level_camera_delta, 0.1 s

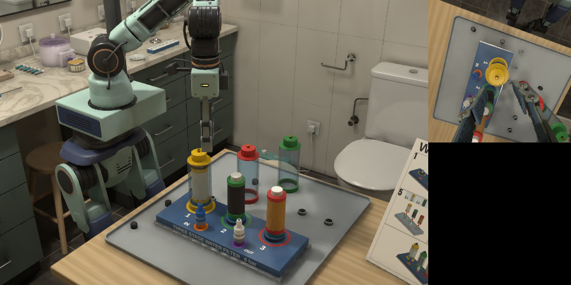R -26 559 1090, 0 100 0, 4 0 100, 54. Base. Camera 794, -1 47 88, 100 2 0

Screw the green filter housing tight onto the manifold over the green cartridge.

R533492502500460500502
